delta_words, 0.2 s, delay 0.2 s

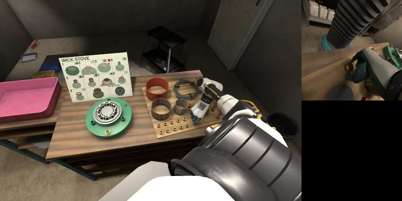R 284 748 433, -1 100 0, -65 0 -76, 27, tips 15 18 125, 15 76 125, 6 44 74, -10 40 66, -22 39 59. Base. Head -39 52. Camera 775, 0 79 62, 100 0 0

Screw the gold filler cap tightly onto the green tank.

R right 0 tipaway 0 close 9t500507499i500495500m500500500r500500500l500500500 B500500500 E500500
